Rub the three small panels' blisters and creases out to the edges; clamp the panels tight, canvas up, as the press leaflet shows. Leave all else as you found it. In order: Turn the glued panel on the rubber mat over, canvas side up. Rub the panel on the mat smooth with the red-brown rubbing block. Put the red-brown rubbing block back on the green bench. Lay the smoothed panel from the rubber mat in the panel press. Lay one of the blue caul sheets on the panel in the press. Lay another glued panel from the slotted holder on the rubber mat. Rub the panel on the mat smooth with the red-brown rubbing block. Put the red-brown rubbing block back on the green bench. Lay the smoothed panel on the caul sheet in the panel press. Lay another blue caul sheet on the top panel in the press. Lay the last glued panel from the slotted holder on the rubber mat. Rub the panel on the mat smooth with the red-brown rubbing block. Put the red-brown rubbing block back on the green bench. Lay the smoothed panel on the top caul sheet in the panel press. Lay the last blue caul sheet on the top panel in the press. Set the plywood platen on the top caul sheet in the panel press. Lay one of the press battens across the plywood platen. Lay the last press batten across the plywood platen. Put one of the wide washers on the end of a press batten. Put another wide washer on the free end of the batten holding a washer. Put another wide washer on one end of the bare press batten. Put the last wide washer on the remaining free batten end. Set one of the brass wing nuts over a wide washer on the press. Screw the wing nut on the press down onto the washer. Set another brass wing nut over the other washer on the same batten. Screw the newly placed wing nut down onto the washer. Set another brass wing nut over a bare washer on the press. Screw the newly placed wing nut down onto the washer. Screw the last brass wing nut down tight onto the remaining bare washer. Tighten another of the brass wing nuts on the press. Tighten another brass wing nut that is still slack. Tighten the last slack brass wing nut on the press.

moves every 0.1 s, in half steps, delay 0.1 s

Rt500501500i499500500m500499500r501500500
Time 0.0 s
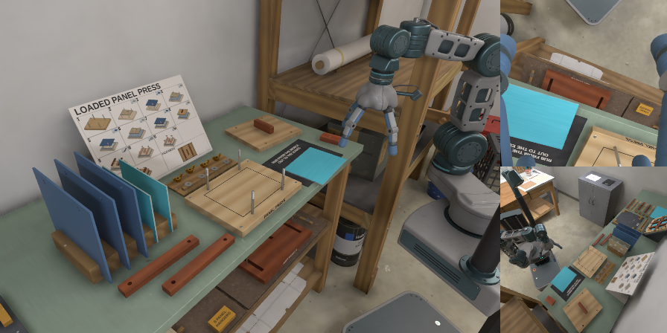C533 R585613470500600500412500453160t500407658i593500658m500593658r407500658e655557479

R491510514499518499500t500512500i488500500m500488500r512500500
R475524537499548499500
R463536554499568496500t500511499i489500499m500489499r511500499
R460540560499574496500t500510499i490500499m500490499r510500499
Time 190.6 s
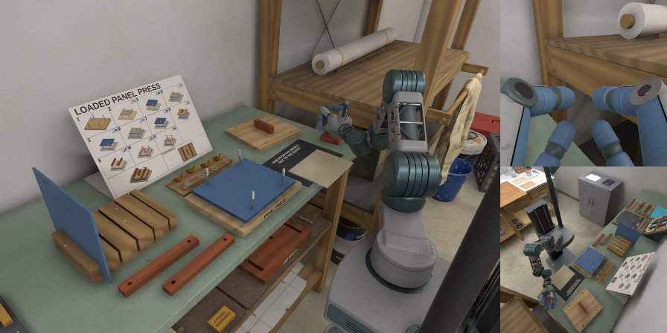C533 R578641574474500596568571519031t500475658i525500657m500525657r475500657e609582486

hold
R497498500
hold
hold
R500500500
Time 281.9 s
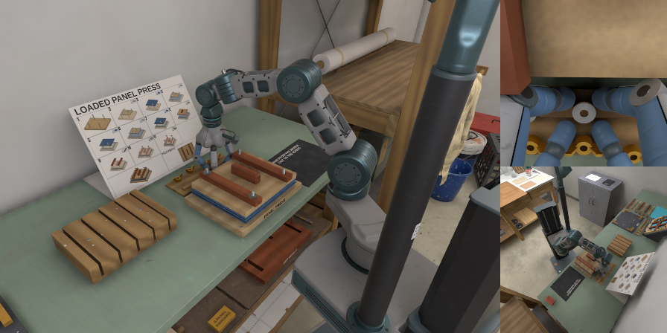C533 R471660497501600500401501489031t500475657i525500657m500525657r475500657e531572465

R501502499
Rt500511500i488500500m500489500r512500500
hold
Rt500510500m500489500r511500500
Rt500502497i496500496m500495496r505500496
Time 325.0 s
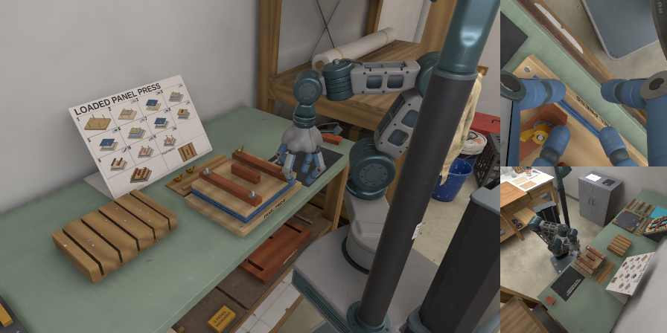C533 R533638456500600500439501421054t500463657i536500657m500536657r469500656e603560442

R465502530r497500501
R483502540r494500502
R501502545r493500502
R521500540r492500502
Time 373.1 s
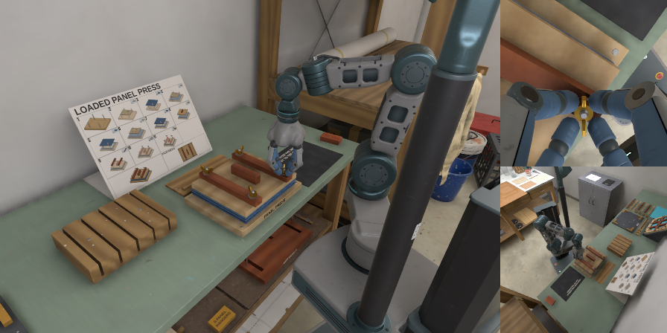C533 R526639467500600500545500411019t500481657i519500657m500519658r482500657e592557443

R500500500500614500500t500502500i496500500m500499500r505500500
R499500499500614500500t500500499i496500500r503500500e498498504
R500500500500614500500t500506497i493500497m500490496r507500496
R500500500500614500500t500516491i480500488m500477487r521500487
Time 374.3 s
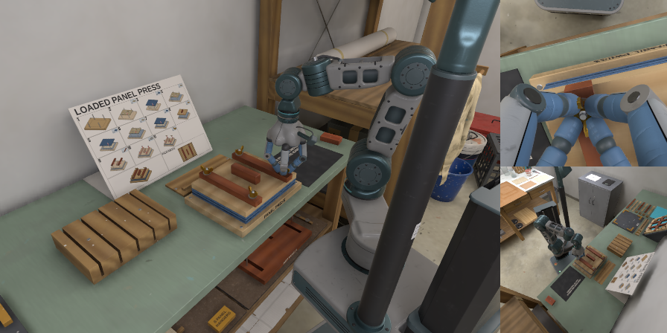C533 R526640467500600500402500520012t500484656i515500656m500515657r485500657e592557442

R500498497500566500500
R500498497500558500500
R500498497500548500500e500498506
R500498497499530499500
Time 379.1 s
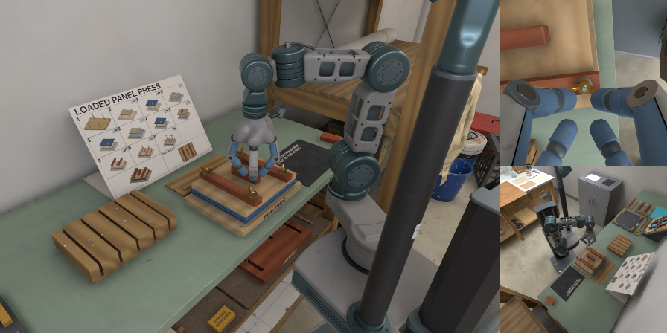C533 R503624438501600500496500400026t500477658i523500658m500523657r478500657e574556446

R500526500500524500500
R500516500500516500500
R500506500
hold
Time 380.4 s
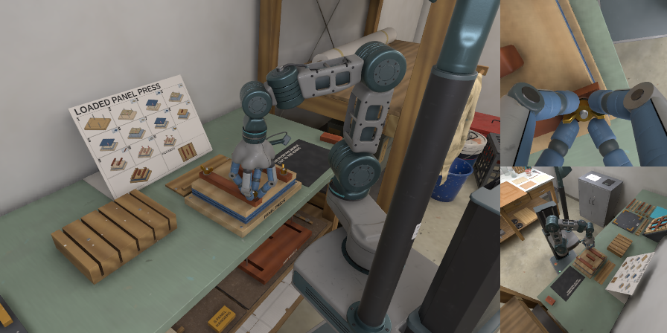C533 R503640438500600500452500413018t500482658i520500658m500519657r481500658e572556445

R499500499500614500500t500500499m500495500
R499498499500614500500t500500499m500495500r501500499
R499500499500614500500t500507497i490500496m500494497r508500496
R499500499500614500500t500516492i477500487m500481488r521500487
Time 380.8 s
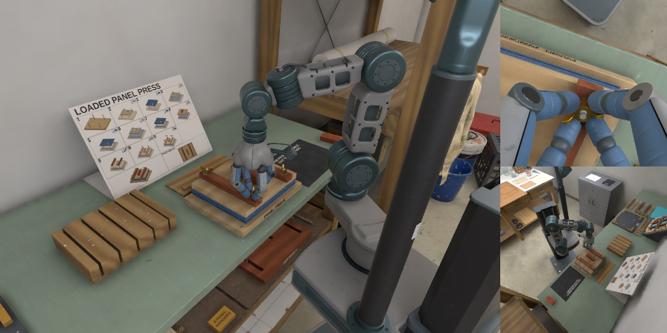C533 R503639438500600500406500467016t500481657i520500658m500516658r482500658e572556445

R499500499500614500500t500523487i466500478m500469478r533500478
R499498499500612500500t500524486i466500476m500466475r536500475
R499498499501608501500i467500477
R499498499501600501500t500522487m500466475
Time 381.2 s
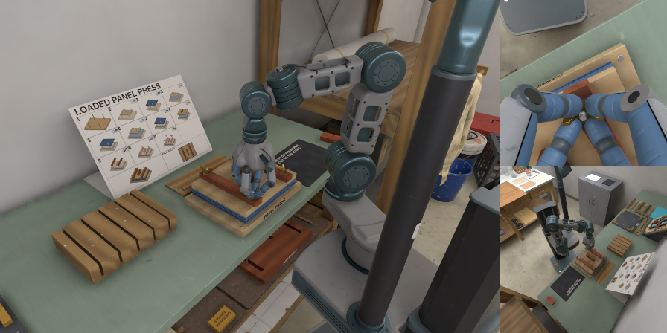C533 R503640438501600500411500546011t500485656i515500657m500515657r484500657e572556445

R499498499499590501500e500498506
R499498499499580501500
R499498499501572501500
R497498497500564500500
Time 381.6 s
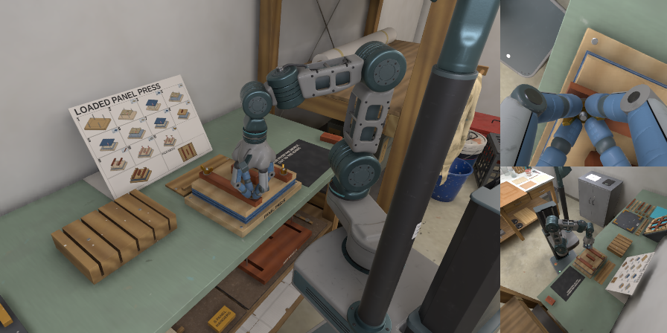C533 R503640438500600500456500590011t500485656i515500657m500515657r484500657e572556445

R499498499499556501500
R499498499499544501500
R497498497500532500500
R497498497500518500500
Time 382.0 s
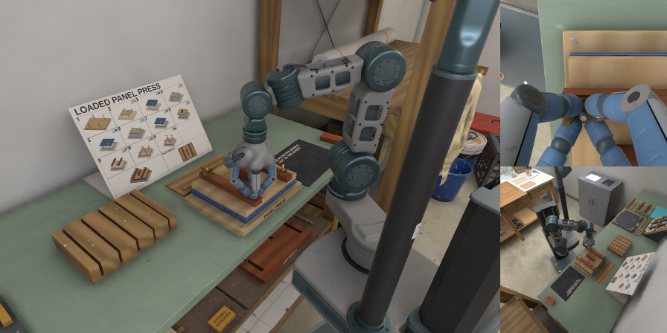C533 R503640438500600500495500600011t500485656i515500657m500515657r484500657e572556445

hold
Ri468500478m499466474
hold
hold
R497498497501510501500
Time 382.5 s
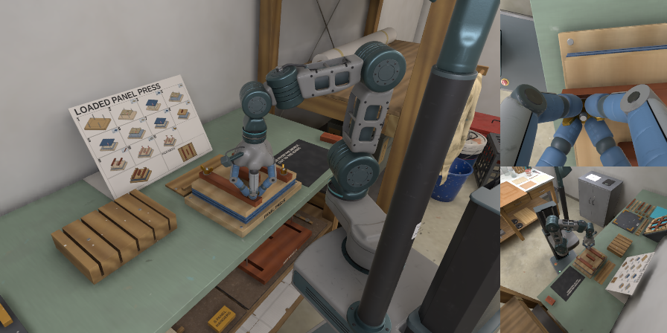C533 R503640438500600500498500600011t500485656i515500657m500515657r484500657e572556445

R497498497501520501500
hold
R497498497500504500500
hold
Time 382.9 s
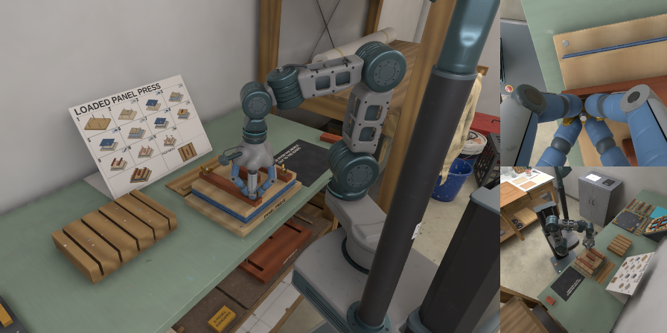C533 R503640438500600500507500600011t500485656i515500657m500515657r484500657e572556445

Rt500521488m499466474r535500475
Rm499466474
R497498497500506500500m499466474
R497498497500516500500m499465474
R497498497499516501500m498465474
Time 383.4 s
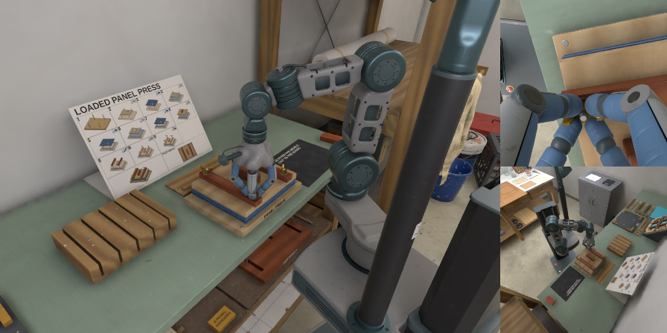C533 R503640438501600500511500599011t500485656i515500657m500515657r484500657e572556445

R497498497499508501500m498465474
Rm498465474
R497498497501500501500m498465474
Ri469501479m498465474
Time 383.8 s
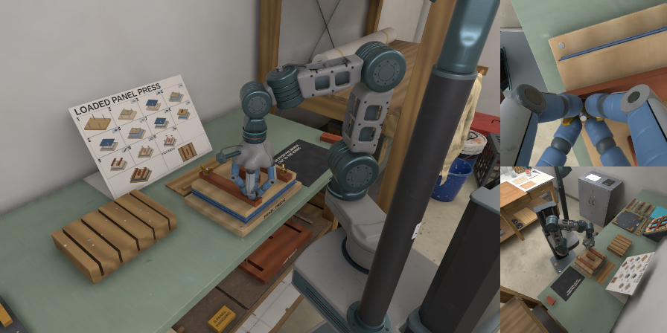C533 R503640438500600500517500598011t500485656i515500657m500515657r484500657e572556445

Ri469501479m498465474
R497498497500500500500i469501479m498465474
R497498497500510500500i469501479m498465473r535501474
R497498497500518500500i469501479m498465473r535501474
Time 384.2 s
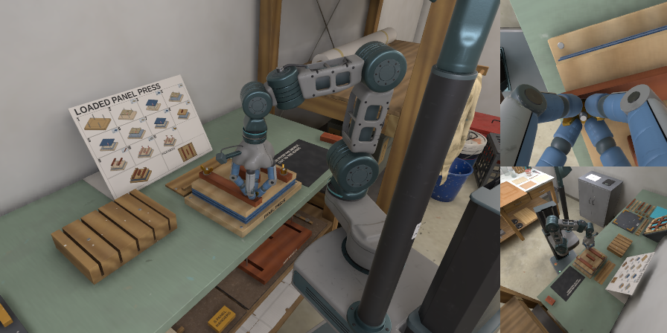C533 R503640438500600500519500598011t500485656i515500657m500515657r484500657e572556445

R497498497500514500500t499521488i469501479m498465473r535501474
Ri469501479m498465473r535501474
Ri469501479m498465473r535501474
Rt499520488i469501479m498465473r535501474
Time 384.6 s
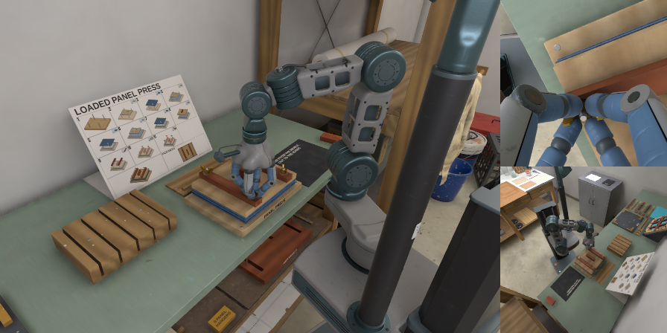C533 R503640438501600500526500596011t500485656i515500657m500515657r484500657e572556445

Rt499520488i469501479m498465473r535501474
R497498497499508501500t499520488i469501479m498465473r535501474
R497498497499518501500t499520488i469501479m498465473r535501474
R497498497500520500500t499520489i469501479m498465473r535501474
R497498497501514501500t499520489i468501479m498465473r535501474
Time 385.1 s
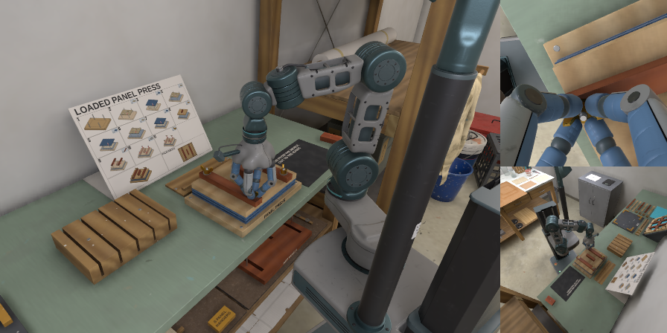C533 R503640438500600500532500595011t500485656i516500657m500515657r484500657e572556445

Rt499520489i468501479m497465473r535501474
Rt499520489i468501479m497465473r535501474
Rt499520489i468501478m497465473r535501474
R497498497500506500500t499515492i475501485m498472481r528501482
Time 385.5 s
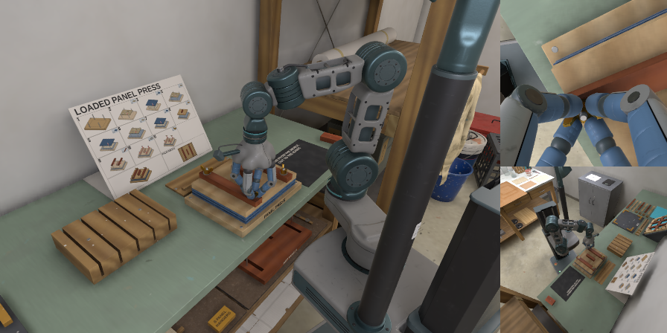C533 R503640438500600500532500595011t500485656i516500657m500515657r484500657e572556445

R497496497500480500500t500505498i491500496m499490495r510500495
R497496497500458500500t500499500i501500500m500501500r499500500
R497494497500466500500t500497500i504500500m500503500r497500500
R499488499t500495500i506500500m500504500r495500500
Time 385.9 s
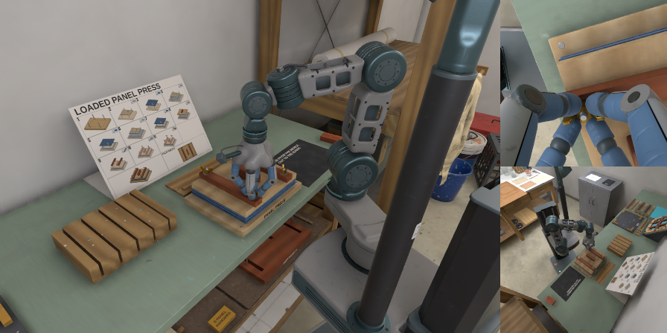C533 R503639437500600500512500599016t500483657i518500657m500518658r481500658e572556445

R499468499m500502499
R500452503500498500500t500498500i503500500m500502499
R498456516500478500500
R495470527499456499500t500499500i501500500m500502500r499500500
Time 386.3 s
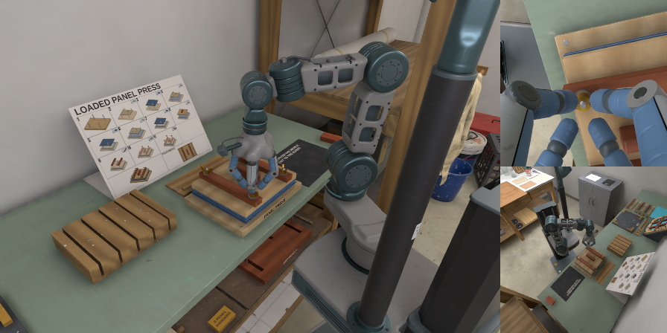C533 R502631438500600500504500600022t500479657i522500657m500520657r478500657e574556445

R492482538499438499500t500498500
R492490544500428500500m500502501r499500500
R493494545500426500500
R493496545500424500500
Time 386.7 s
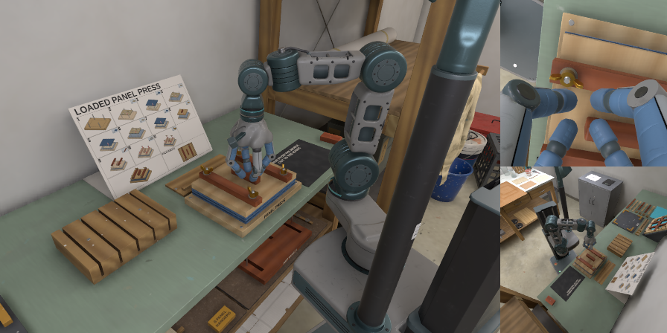C533 R501628447500600500457500590026t500478657i523500657m500522657r477500657e572556445

R491496546500424500500
R491494546501424501500
R491494546501424501500
R493494545500424500500
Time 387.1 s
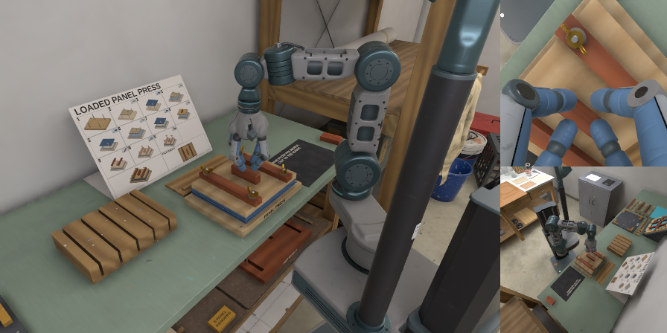C533 R499627457500600500416500554026t500477657i523500657m500523657r477500657e570556446

R491494546500424500500
R491494546501424501500
R493494545501424501500
R492494544503424500500
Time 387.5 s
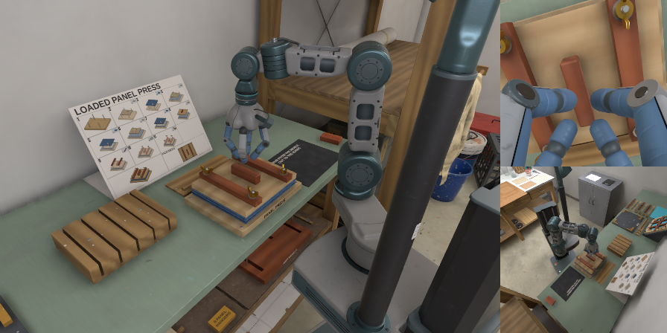C533 R497626465499600499400500508026t500477657i523500657m500523657r477500657e568556448

R490494545501424499500
R490494545500424500500
R493494545501424501500
R493494545501424501500
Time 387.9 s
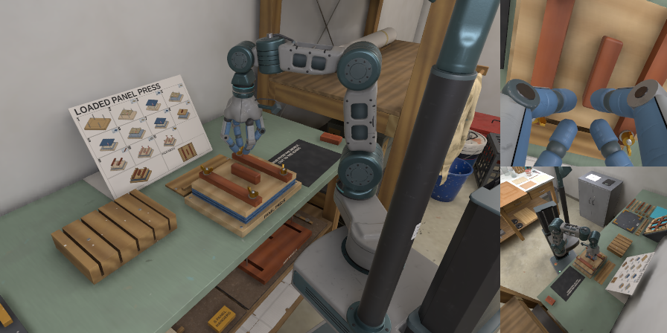C533 R495625476500600500414500448026t500477657i523500657m500523657r477500657e563558451

R490494545501424501500
R491494546500424500500
R493494545500424500500
R493494545501424501500
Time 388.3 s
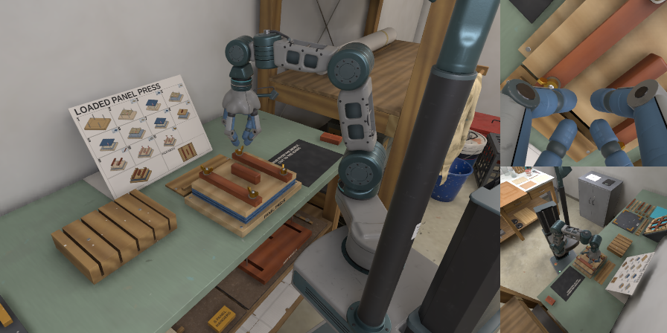C533 R493623486500600499455499411026t500477657i523500657m500523657r477500657e559559455

R491494546501424501500e484518526
R493494542501430501500
R495498527501454501500
hold
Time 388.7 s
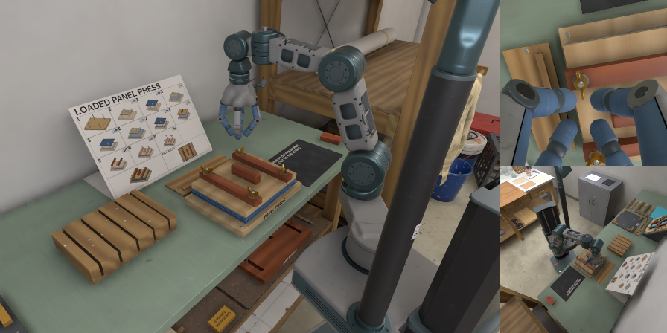C533 R492623494499600500497500400026t500477657i523500657m500523657r477500657e556562460

hold
hold
hold
R501528501
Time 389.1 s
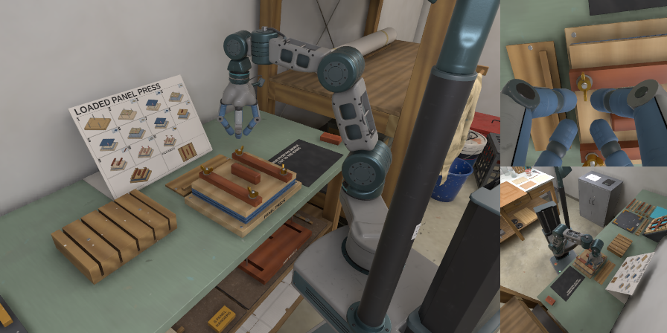C533 R492623494499600500501500400026t500477657i523500657m500523657r477500657e556563460

R503556503
R503566503
R501560501500500500500
R501548499
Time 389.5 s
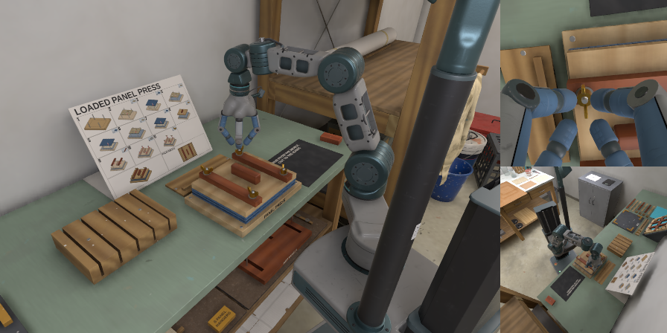C533 R492635494499600500501500400026t500477657i523500657m500523657r477500657e556563461

R500534500500508500500t500504500i496500500m500495500r505500500
R500516500500546500500
R500504500500588500500t500504501i496500500m500495500r505500500
R500498500500610500500i495500500m500499500r505500500
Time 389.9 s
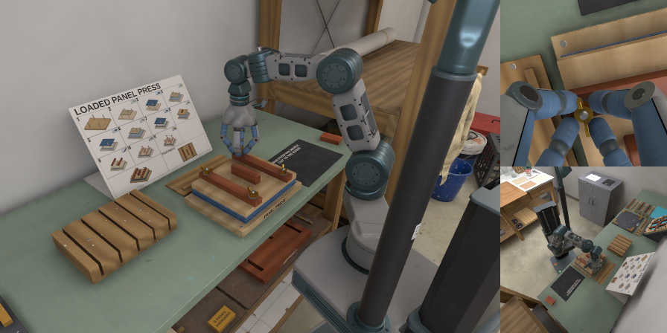C533 R492639494500600500469500405020t500481657i519500657m500520658r482500658e555564461

R500500500500614500500t500499500r505500500
R500500500500614500500i495500500m500500499r503500500
R500500500500614500500t500507497i493500496m500490495r508500496
R500500500499614499500t500517492i480500488m500477488r521500487
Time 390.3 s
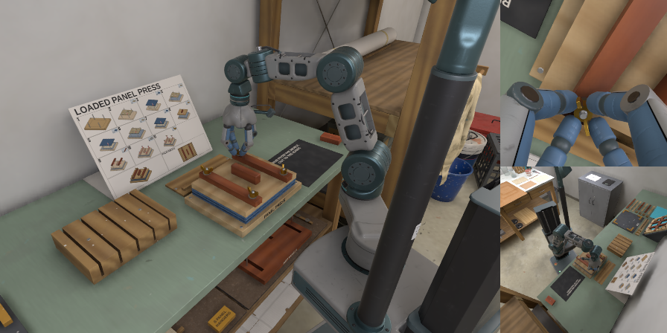C533 R492639495499600500409499458020t500480657i517500658m500519658r483500658e555562460

R500500500499614499500t500524487i469500478m500466478r533500477e500502503
R500500500500614500500t500523486i466500475m500467477r535500474
R500500500500612500500i467500476m500468478
R499500499500606500500i468500477
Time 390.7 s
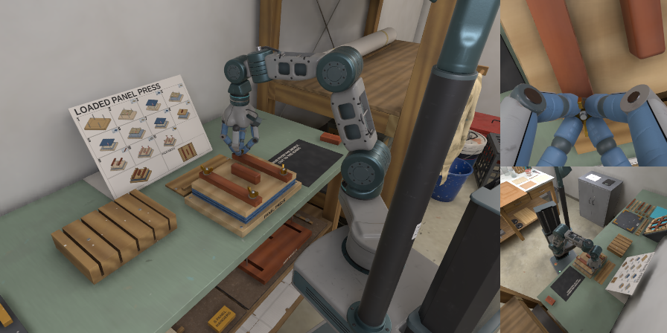C533 R492639495500600500408500539012t500484656i515500656m500515656r485500657e554562460

R499500499499598501500t500521487r534500475
R499500499499590501500
R499500499500580500500
R499500499500570500500
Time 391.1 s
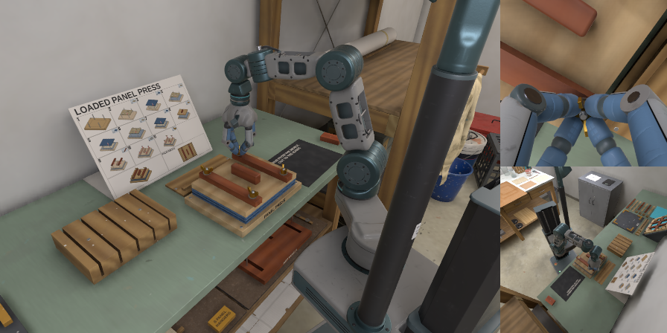C533 R492639495499600500451500587012t500484656i515500656m500515656r485500657e554561459

R499500499500564500500
R499500499500556500500
R499500499500548500500
R499500499500530500500
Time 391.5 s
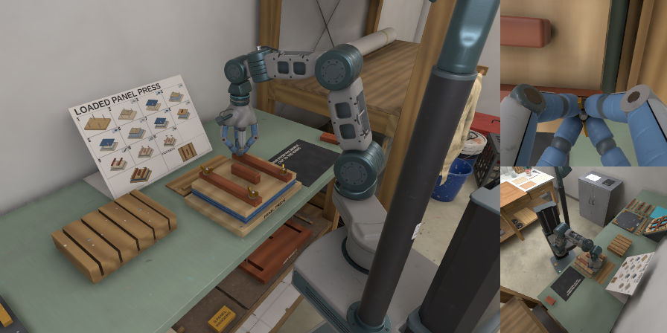C533 R492639495500600500487500599012t500485656i515500656m500515656r485500657e554561458

R499500499500514500500
Rm500469479r535500474
hold
hold
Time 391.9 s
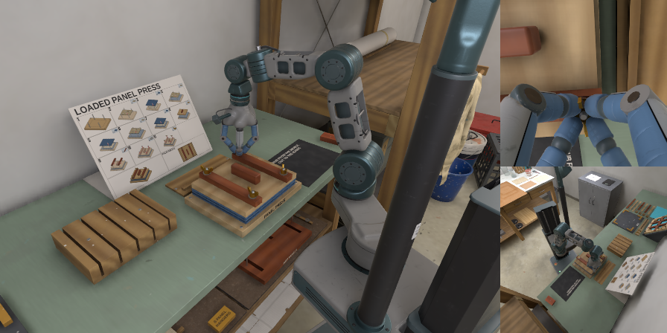C533 R492639495499600500497500600012t500485656i515500656m500515656r485500657e553561458

R499500499500510500500
R499500499500520500500
R499500499500516500500
hold
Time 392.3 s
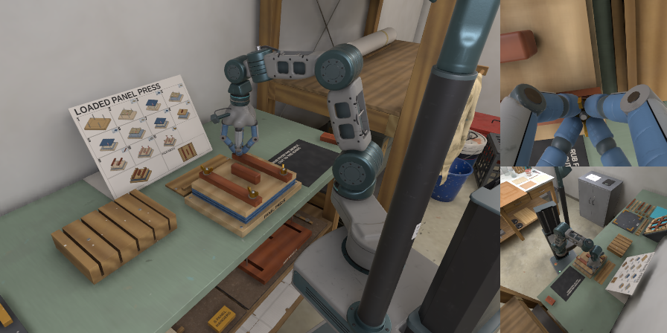C533 R492639495499600500507500600012t500485656i515500656m500515656r485500657e553560458

hold
R499500499499510501500
R499500499497520500500
R499500499499516499500
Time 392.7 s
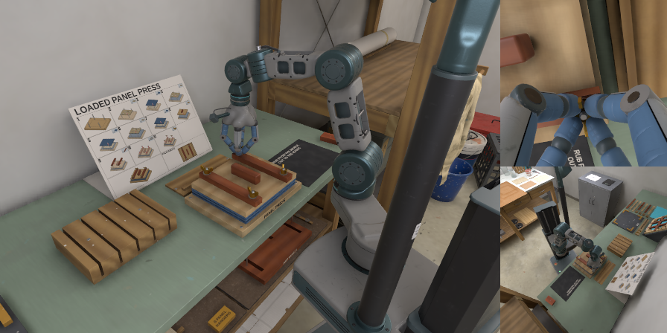C533 R492639495499600500515500599012t500485656i515500656m500515656r485500657e553560458

Rt500520488i468499477m499469479r535499473
hold
hold
R499500499500510500500
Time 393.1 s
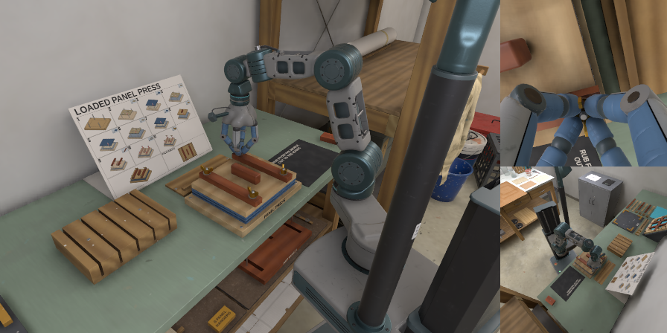C533 R492639495500600500518500598012t500485656i515500656m500515656r485500657e553560458

R499500499500520500500
R499500499500516500500i468499477m499469479r535499473
Ri468499477m499469479r535499473
Ri468499477m499469479r535499473
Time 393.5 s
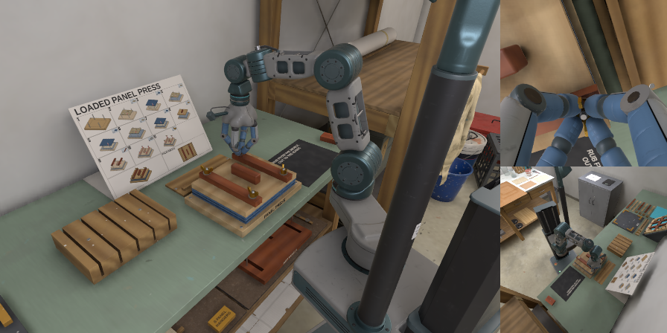C533 R492639495500600500528500596012t500485656i514500656m500515656r485500657e553560458

Ri468499477m499469480r535499473
Ri468499477m499469480r535499473
R499500499500504500500i468499477m499469479r535499473
R499500499500516500500i468499477m499469479r535499473
R497504500500518500500i475499482m499469478r528500480
Ri474499482m499469478
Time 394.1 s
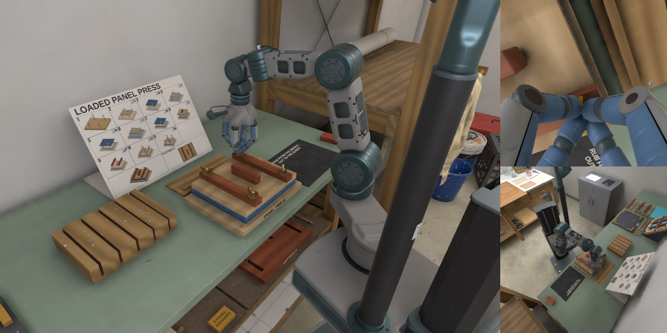C533 R492639494500600500534500594009t500486655i510500654m500515657r490500654e553560457

Ri475499482m499469478r528500479
Ri475499482m499469478
Ri475499483m499469478
R497504500500502500500i475499483m499469478
R497504500500512500500i475499483m498469478
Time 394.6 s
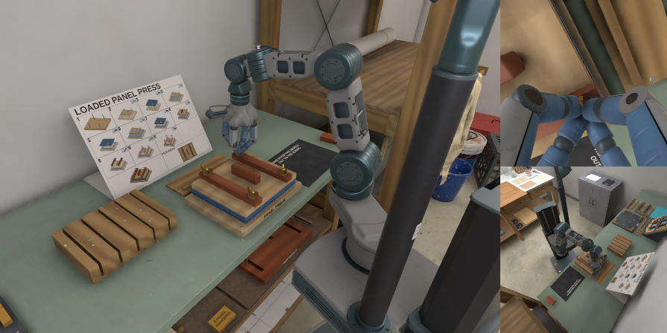C533 R492639494500600500537500593009t500486655i510500654m500515657r490500654e553560457

R497504500500520500500i475499483m498469478r529500478
R497504500499514501500i476499483m498469478
R497504500499506501500i476499484m498469478
Ri476499484m498468478
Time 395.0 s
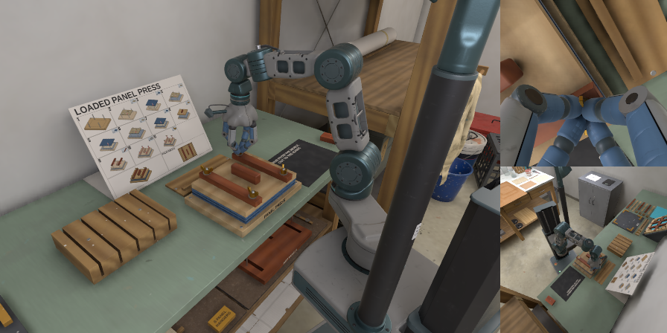C533 R492639494499600500546501589009t500486655i510500654m500515657r490500654e553560457

Rt500518489m498468477r529500477
Ri476499484m498468477
R497504500500506500500i476499484m498469477
R497504500500516500500i477499484m498468477
R497504500500518500500i477499484m498468477r530500476
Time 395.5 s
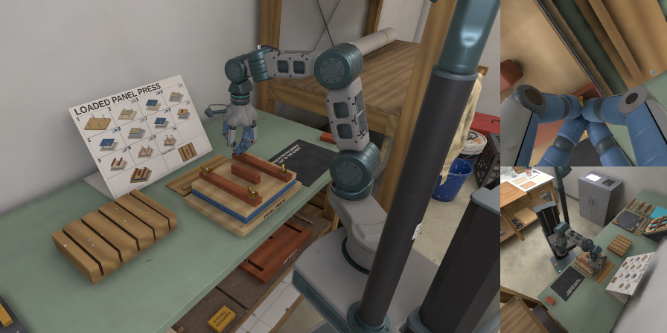C533 R492639494499600500549501587009t500486655i510500654m500515656r490500654e553560457

Ri477499485m498468477
Rt499518490i477499485m498468477
Ri477499485m498468477
Ri477499485m498468477
R497504500500502500500i478499485m498468477r531500475
